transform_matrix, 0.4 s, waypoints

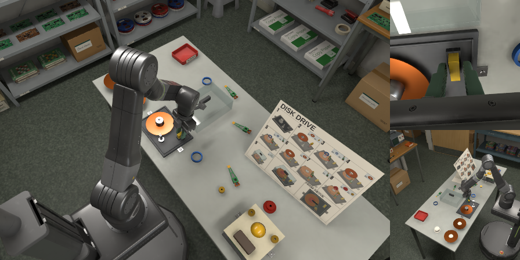R 433 148 39, -21 0 -98, -1 -100 0, 24. Base. Camera 81 -389 1100, 33 41 -85, 79 -62 1
matrix: 0.977 -0.009 -0.211 0.433 -0.010 -1.000 0.000 0.148 -0.211 0.002 -0.977 0.039; gripper: 0.024
base: 0.000 0.000 0.000

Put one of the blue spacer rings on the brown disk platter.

matrix: 0.982 -0.027 -0.189 0.433 -0.026 -1.000 0.005 0.138 -0.189 0.000 -0.982 0.072; gripper: 0.064
